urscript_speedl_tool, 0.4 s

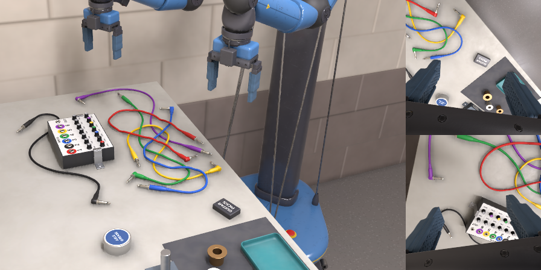R -261 640 1530, 0 100 0, 87 0 -49, 94. L 99 572 1169, 0 100 0, 87 0 -49, 94. Camera 858, 3 51 86, 100 -5 0

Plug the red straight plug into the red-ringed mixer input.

speedl(in_tool([-0.001, 0.000, 0.021, 0.00, 0.00, 0.00]), a=5) # right
rq_move(0) # right
speedl(in_tool([-0.001, 0.000, 0.021, 0.00, 0.00, 0.00]), a=5) # left
rq_move(0) # left
